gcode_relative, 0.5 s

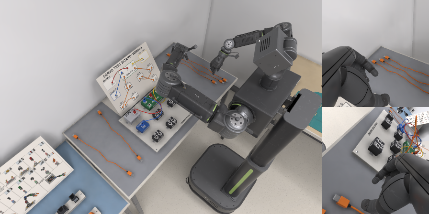R 410 -294 895, 3 -1 -100, 10 100 -1, 19, tips 13 17 105, 13 62 106, 5 37 62, -8 34 56, -18 33 50. L 553 -128 1073, -20 -37 -91, -88 47 0, 22, tips 12 -15 104, 13 -63 105, 5 -36 63, -8 -34 55, -18 -33 50. Base. Camera -21 725 2067, 37 -40 -84, -75 -66 -2

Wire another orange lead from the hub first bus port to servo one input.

T1 G91 G1 X-2.2 Y-2.5 Z-24.4 A0.2 B-1.4 C3.7 S19.5
